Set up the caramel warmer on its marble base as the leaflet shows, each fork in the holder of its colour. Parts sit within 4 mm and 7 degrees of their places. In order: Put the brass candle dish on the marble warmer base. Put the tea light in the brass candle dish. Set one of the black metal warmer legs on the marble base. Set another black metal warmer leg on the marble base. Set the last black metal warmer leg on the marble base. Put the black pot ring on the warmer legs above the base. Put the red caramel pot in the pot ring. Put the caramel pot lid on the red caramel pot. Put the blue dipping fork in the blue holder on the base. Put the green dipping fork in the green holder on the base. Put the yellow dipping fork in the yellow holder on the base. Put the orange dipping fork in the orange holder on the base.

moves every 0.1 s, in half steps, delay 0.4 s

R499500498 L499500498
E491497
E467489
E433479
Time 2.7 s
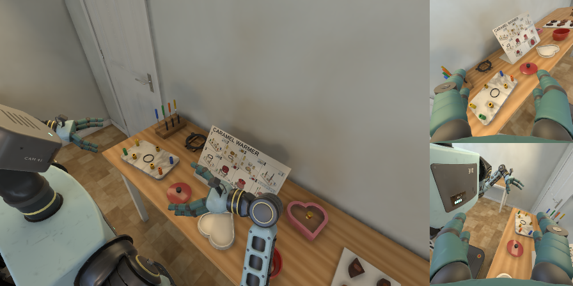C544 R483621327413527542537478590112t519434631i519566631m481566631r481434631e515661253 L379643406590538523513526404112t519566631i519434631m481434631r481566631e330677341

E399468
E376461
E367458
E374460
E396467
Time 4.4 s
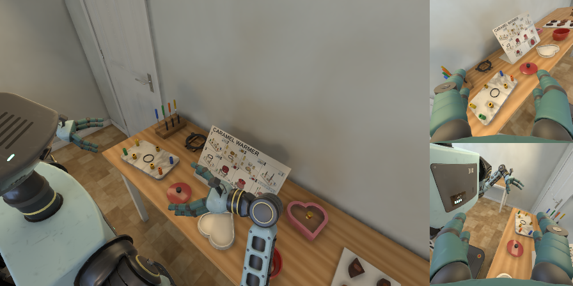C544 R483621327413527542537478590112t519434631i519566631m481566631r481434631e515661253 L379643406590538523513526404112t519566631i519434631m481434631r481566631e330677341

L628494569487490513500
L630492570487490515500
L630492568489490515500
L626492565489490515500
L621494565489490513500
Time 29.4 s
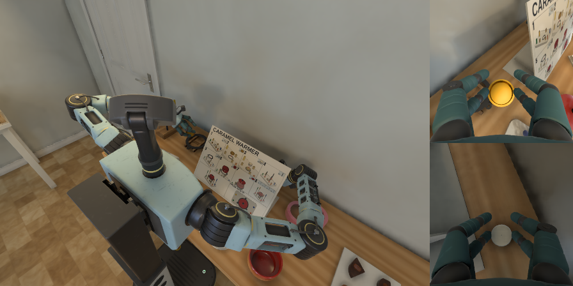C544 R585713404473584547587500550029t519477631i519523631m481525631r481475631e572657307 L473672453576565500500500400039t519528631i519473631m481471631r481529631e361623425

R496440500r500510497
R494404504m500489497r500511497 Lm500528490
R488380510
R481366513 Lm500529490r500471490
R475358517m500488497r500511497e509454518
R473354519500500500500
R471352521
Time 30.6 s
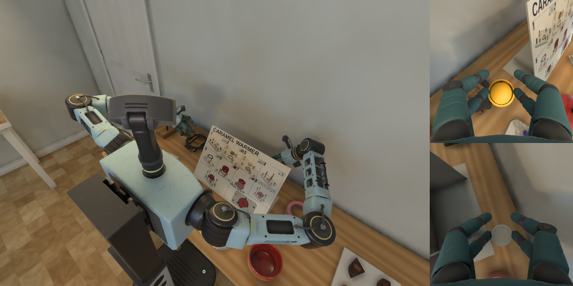C544 R579673409473584547587500549029t519477631i519523631m481525631r481476631e575645311 L473672453576565500500500400039t519528631i519473631m481471631r481529631e361623425

R445366516e490440548 Lr500470489
R416396505
R388432490r500514496 Lm500530489
R375466463
R376484437m500485496 Lr500469489
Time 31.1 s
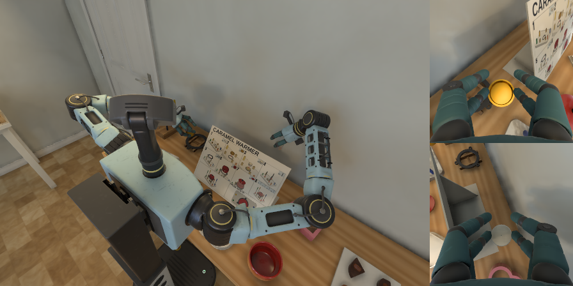C544 R573645413473584547587500549029t519477631i519523631m481524631r481476631e574635321 L473672453576565500500500400039t519528631i519473631m481471631r481529631e361623425

R395496420 Lm500531489
R417500415
R445502432r500515496
R470502457m500484495
Lr500469488
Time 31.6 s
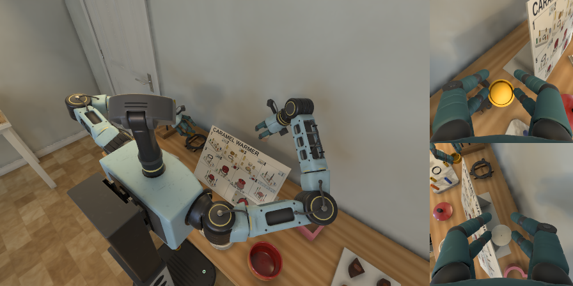C544 R551636407474584548587499549029t519477631i519523631m481524631r481476631e574632317 L473672453576565500500500400039t519528631i519473631m481471631r481529631e361623425

hold
Rr500516495 Lr500468488
Lm500532489
Rm500483495
hold
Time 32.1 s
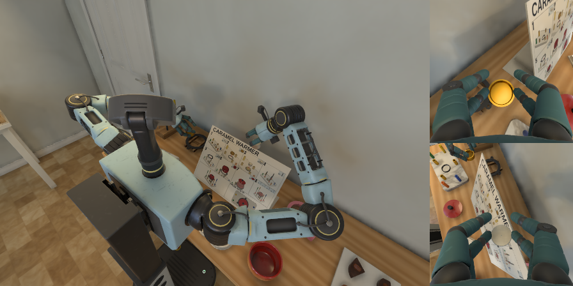C544 R544636398474584548587499549029t519477631i519523631m481524631r481476631e575633311 L473672453576565500500500400039t519528631i519473631m481471631r481529631e361623425

R500500496r500517495 Lm500532488
Lr500468488
R500500496
Rm500482495
Lm500533488r500467488
Rr500518495
Rm500482494 Lr500467487
hold
Rr500518494
Rm500481494 B499501500
Rr500519494 Lm500533487 B498502500
Lm500534487 B497503500
Lr500466487 B496505500
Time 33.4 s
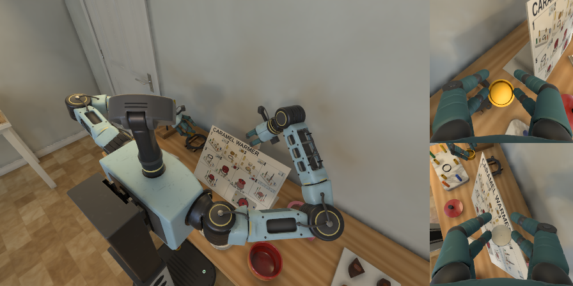C544 R544637398473584547587500550029t519477631i519523631m481524631r481476631e575633311 L473672453576565500500500400039t519528631i519473631m481471631r481529631e361623425

B495506500
B495506500
Rm500480493 B494507500
Rr500520493 B494508500
B494508500
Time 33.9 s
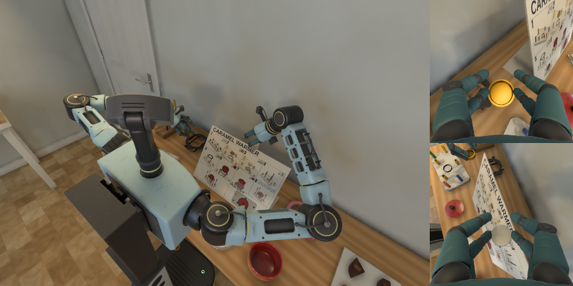C544 R542637398473584547587500550029t519477631i519523631m481524631r481476631e573633311 L471672453576565500500500400039t519528631i519473631m481471631r481529631e359623425

B493508500
Lm500535486r500465486 B493508500
B494507500
Rm500479493r500521493 B494507500
B494506500
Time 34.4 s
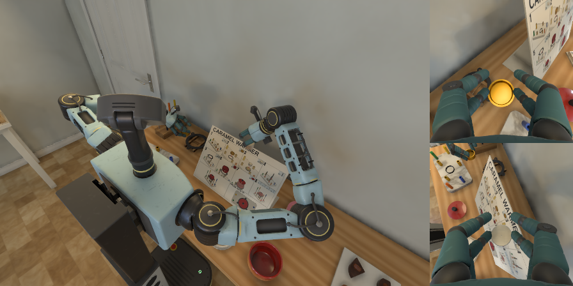C544 R536637398473584547587500550029t519477631i519523631m481524631r481476631e567633310 L465672453576565500500500400039t519528631i519473631m481471631r481529631e353623425

B495506500
B496505500
Rm500479492 B497504500
hold
Lm500536486
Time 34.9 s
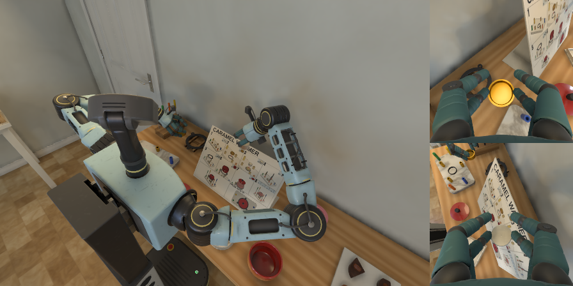C544 R532637398473584547587500550029t519477631i519523631m481524631r481476631e563633310 L461672453576565500500500400039t519528631i519473631m481471631r481529631e349623424

Rr500522492 Lr500464486 B499501500
Rm500478492
Lr500464485 B498503500
Lm500536485 B497504500
B495506500
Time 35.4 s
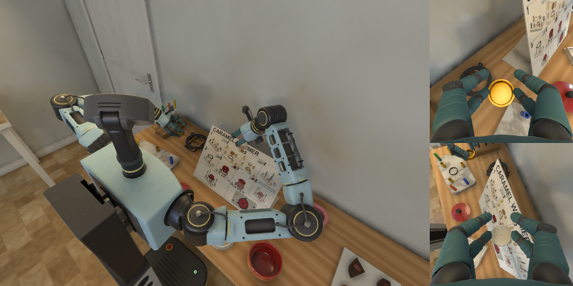C544 R530637398473584547587500550029t519477631i519523631m481524631r481476631e561633310 L459672453576565500500500400039t519528631i519473631m481471631r481529631e347623424

Rr500523492 B494506500
B494507500
B494507500
B494508500
Rm500477492 Lm500537485r500463485 B493508500
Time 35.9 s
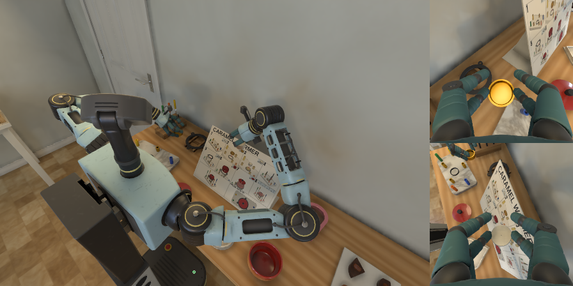C544 R527637397473584547587500550029t519477631i519523631m481524631r481476631e559633310 L457672453576565500500500400039t519528631i519473631m481471631r481529631e345623424

B493508500
B494507500
Rr500524491 B494507500
B495507500
Rm500477491 Lm500537484r500463484 B495506500
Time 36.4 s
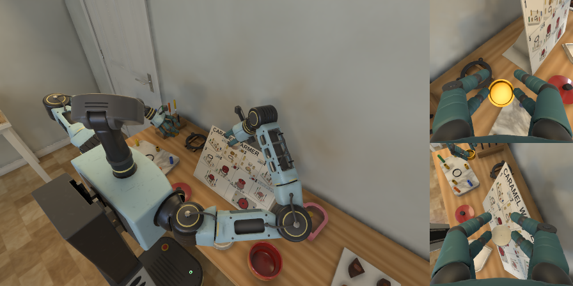C544 R522637397473584547587500550029t519477631i519523631m481524631r481476631e553633310 L451672452576565500500500400039t519528631i519473631m481471631r481529631e340623424

B496504500
B497503500
Rm500476491 Lr500462484
Rr500525491
Lm500538484 B499501500
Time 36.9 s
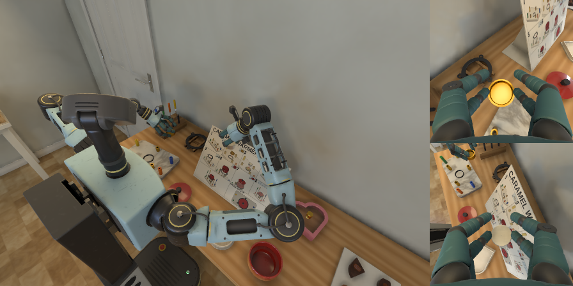C544 R517637397473584547587500550029t519477631i519523631m481524631r481476631e549633310 L447672452576565500500500400039t519528631i519473631m481471631r481529631e335623424

B498502500
B497503500
B497504500
B496506500
Rr500526490 B495507500
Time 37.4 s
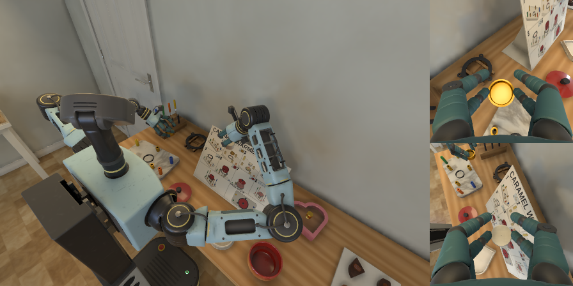C544 R517637397473584547587500550029t519477631i519523631m481524631r481476631e547633310 L446672452576565500500500400039t519528631i519473631m481471631r481529631e334623424

Rm500475491 B494507500
B493507500
B493508500
Lr500461483 B493508500
B494508500
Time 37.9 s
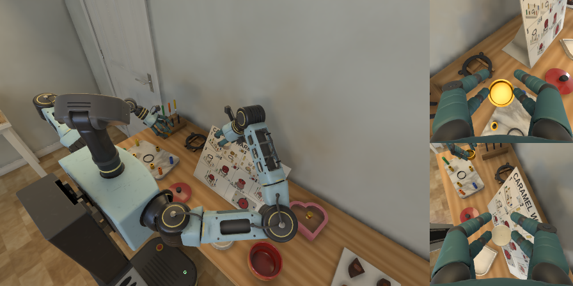C544 R512637397473584547587500550029t519477631i519523631m481524631r481476631e543633310 L442672452576565500500500400039t519528631i519473631m481471631r481529631e330623424

B494507500
B494507500
Rr500527490 Lm500539483 B494506500
B496506500
Rm500474490 B497504500
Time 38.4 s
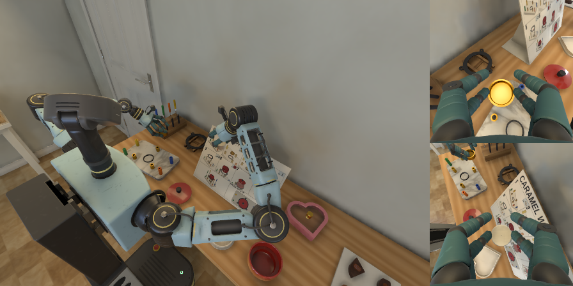C544 R507637397473584547587500550029t519477631i519523631m481524631r481476631e539633309 L436672452576565500500500400039t519528631i519473631m481471631r481529631e325623423

Rr500527489 B497503500
hold
hold
B500501500
B498502500
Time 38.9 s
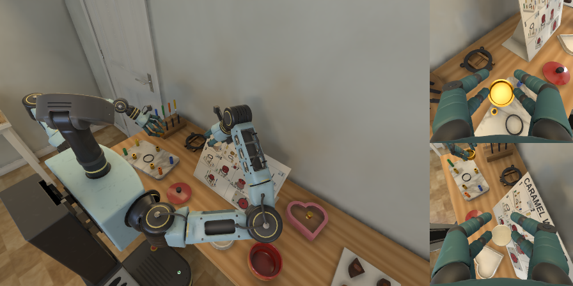C544 R503637397473584547587500550029t519477631i519523631m481524631r481476631e534633309 L432672452576565500500500400039t519528631i519473631m481471631r481529631e321623423

B497504500
Rm500473490 B496505500
B496506500
Rm500473489 B495506500
B494507500
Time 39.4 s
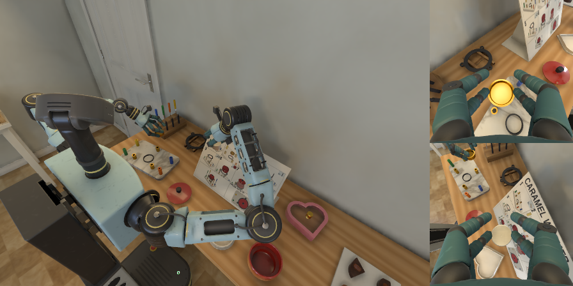C544 R503637396473584547587500550029t519477631i519523631m481524631r481476631e533633309 L432672452576565500500500400039t519528631i519473631m481471631r481529631e320623423

B493507500
B493508500
Rm500472489r500528489 B493508500
B493508500
B494507500
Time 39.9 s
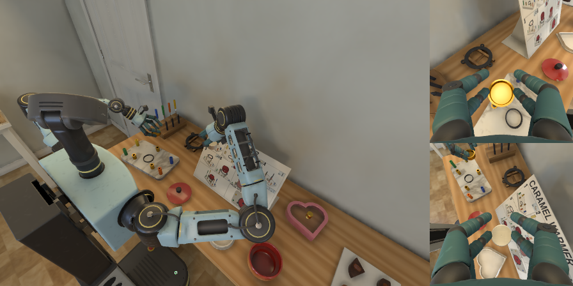C544 R498637396473584547587500550029t519477631i519523631m481524631r481476631e530633309 L428672452576565500500500400039t519528631i519473631m481471631r481529631e316623423

B495507500
Rr500528488 B495506500
B495505500
B496504500
Rm500471488 B498503500
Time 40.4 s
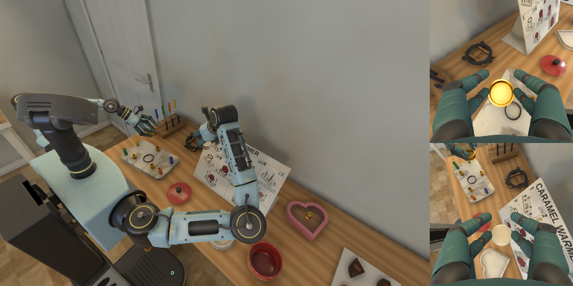C544 R493637396473584547587500550029t519477631i519523631m481524631r481476631e524633309 L422672451576565500500500400039t519528631i519473631m481471631r481529631e311623423

B499502500
hold
B499501500
B498502500
B497504500
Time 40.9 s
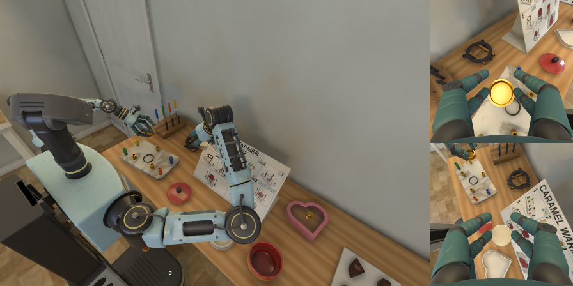C544 R490637396473584547587500550029t519477631i519523631m481524631r481476631e521633309 L419672451576565500500500400039t519528631i519473631m481471631r481529631e307623423

B496505500
B495506500
Rr500529488 B495506500
Rm500470488 B494507500
Rm500470487 B494507500
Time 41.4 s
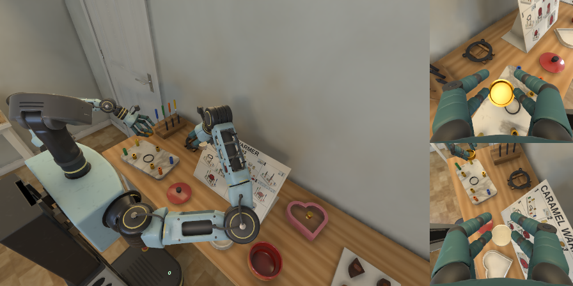C544 R488637396473584547587500550029t519477631i519523631m481524631r481476631e519633308 L417672451576565500500500400039t519528631i519473631m481471631r481529631e305623423

B493508500
B493508500
B493508500
B494507500
B495507500
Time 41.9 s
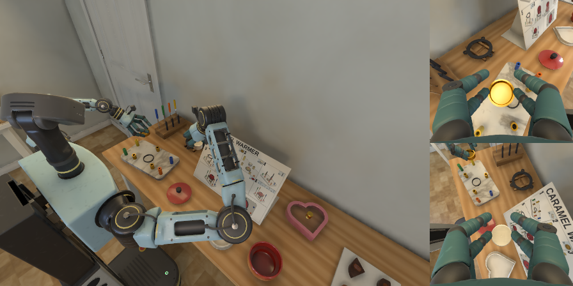C544 R484637396473584547587500550029t519477631i519523631m481524631r481477631e515633308 L413672451576565500500500400039t519528631i519473631m481471631r481529631e301623422

B495506500
Rm500469487 B496505500
Rr500529487 B496504500
B498503500
B499502500
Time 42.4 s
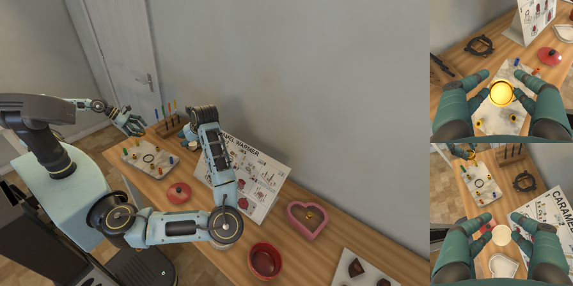C544 R478637396473584547587500550029t519477631i519523631m481524631r481477631e510633308 L408672451576565500500500400039t519528631i519473631m481471631r481529631e296623422

hold
Rm500469486 B499501500
B497502500
B496504500
Rr500530487 B495506500
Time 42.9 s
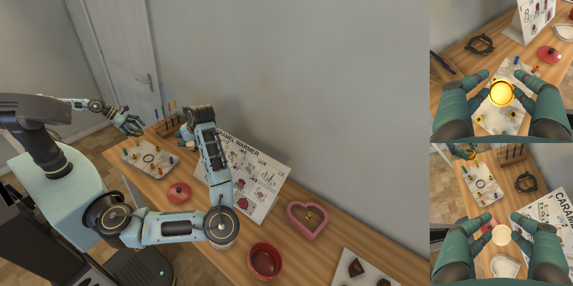C544 R476637396473584547587500550029t519477631i519523631m481524631r481477631e507633308 L405672451576565500500500400039t519528631i519473631m481471631r481529631e294623422

B495507500
Rm500468486 B494507500
B494507500
B493508500
B494508500
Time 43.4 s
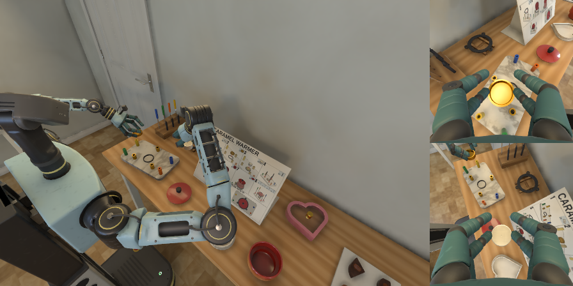C544 R474637395473584547587500550029t519477631i519523631m481524631r481477631e505633308 L403671450576565500500500400039t519528631i519473631m481471631r481529631e292622422

B494507500
B495506500
B496505500
Rm500468485 B497504500
hold
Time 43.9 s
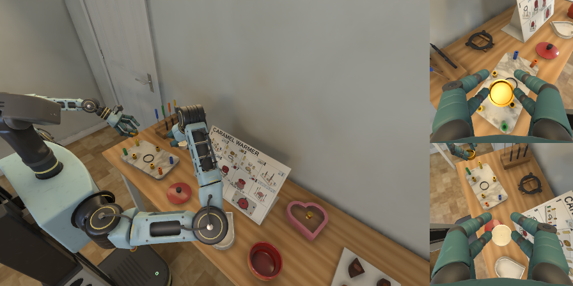C544 R468637395473584547587500550029t519477631i519523631m481524631r481477631e499633308 L397672450576565500500500400039t519528631i519473631m481471631r481529631e285623422

hold
hold
L519528487500504500500
Rm500467485 L535560475500508500500e513614539
Rr500531486 L547588470500510500500e527698539
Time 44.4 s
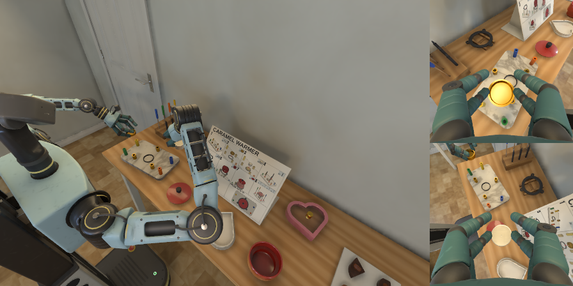C544 R466637395473584547587500550029t519477631i519523631m481524631r481476631e497633308 L395672450576565500500500400039t519528631i519473631m481471631r481529631e283623422

L555598470500510500500e539726526
L561606470500510500500
L567612463502512500500
L564612460502512500500
L551604466502510500500
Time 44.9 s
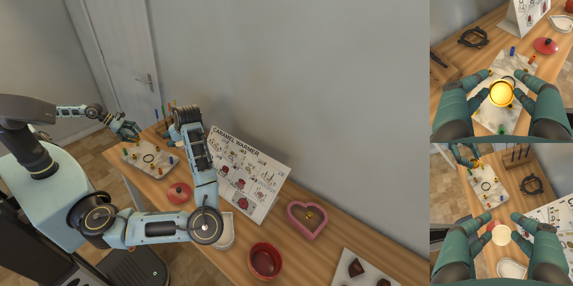C544 R466637395473584547587500550029t519477631i519523631m481524631r481476631e497633308 L402683446576565495494500400039t519528631i519473631m481471631r481529631e286646427

L531576477502508502500
L515544487
hold
L500506496500500500500
hold
